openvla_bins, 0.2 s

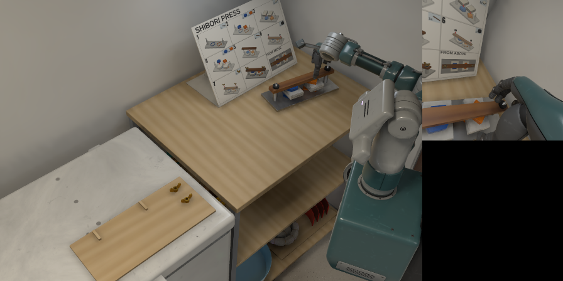R 372 -260 1759, -7 60 80, 16 -78 60, 63, tips 15 7 124, 24 84 125, 7 84 125, -10 40 66, -21 39 60. Base. Camera 1179, 0 -71 -70

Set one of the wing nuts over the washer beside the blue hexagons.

95 146 102 145 114 122 110 128 133 128 128 122 128 128 122 128 128 128 128 128 128 128 128 128 128
